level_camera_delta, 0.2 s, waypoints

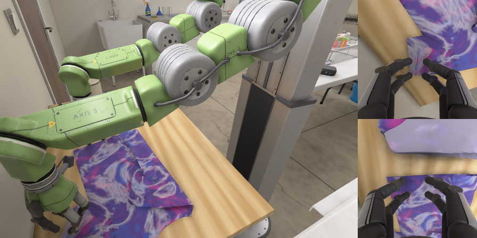R -310 472 564, 0 100 0, 84 0 54, 39, tips 18 -31 147, 18 24 147, -18 24 147, -18 -25 147. L -263 471 248, 0 100 0, 100 0 -8, 21, tips 18 19 147, 18 -18 147, -18 -19 147, -18 18 147. Base. Camera 518, 1 57 82, 100 -1 0

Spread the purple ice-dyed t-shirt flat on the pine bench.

R494503494500500500486t500512500i500495500m500495500r500506500 L501503498500499500501t500501500i500500500m500500500r500500500 B500500500
